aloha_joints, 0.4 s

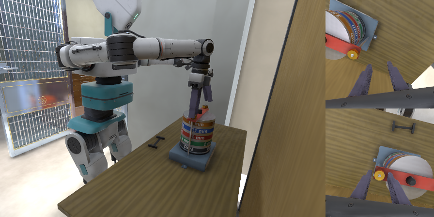R joints 98 16 -89 69 -84 96 -125, 542 -80 1009, -1 0 -100, 3 100 0, 44. L joints 93 40 -81 94 -101 90 -100, 565 196 1017, 30 -1 -95, -43 89 -14, 44. Torso joints 370. Base. Camera 657 -741 1224, -34 89 -30, 92 38 7
[1.617, 0.700, -1.416, 1.643, -1.766, 1.566, -1.749, 0.34, 1.704, 0.281, -1.546, 1.206, -1.464, 1.678, -2.179, 0.35, 0.370, 0.000, 0.000, 0.000]

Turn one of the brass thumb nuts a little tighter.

[1.560, 0.838, -1.418, 1.794, -1.881, 1.468, -1.565, 0.34, 1.689, 0.289, -1.553, 1.222, -1.477, 1.658, -2.172, 0.35, 0.370, 0.000, 0.000, 0.000]
